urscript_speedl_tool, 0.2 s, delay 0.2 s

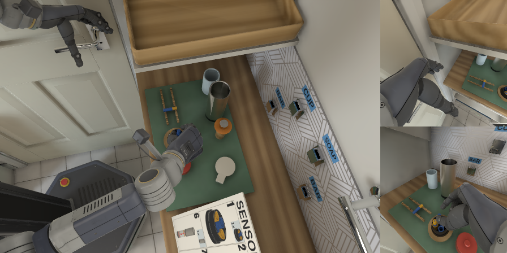R -16 691 263, -23 80 55, 86 -10 50, 7, tips 15 31 125, 15 62 125, 7 43 72, -10 41 63, -22 40 57. L -228 544 434, 38 90 -22, -49 -1 -87, 96, tips 15 12 123, 21 -106 124, 4 -106 125, -13 -107 122, -28 -104 102. Base. Camera 786, 2 93 37, 100 -2 0

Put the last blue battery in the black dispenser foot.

speedl(in_tool([0.092, 0.017, 0.052, -0.01, -0.90, -1.08]), a=5) # right
rq_move(238) # right
set_thumb([0.000, 0.000, 0.000]) # right
set_index([0.000, 0.000, 0.000]) # right
set_middle([-0.002, 0.004, 0.006]) # right
set_ring([0.000, -0.005, 0.003]) # right
set_little([0.004, -0.005, 0.003]) # right
speedl(in_tool([0.000, 0.000, 0.000, 0.00, 0.00, 0.00]), a=5) # left
rq_move(0) # left
set_thumb([0.000, 0.000, 0.000]) # left
set_index([0.000, 0.000, 0.000]) # left
set_middle([0.000, 0.000, 0.000]) # left
set_ring([0.000, 0.000, 0.000]) # left
set_little([0.000, 0.000, 0.000]) # left
set_base([0.000, 0.000, 0.00])
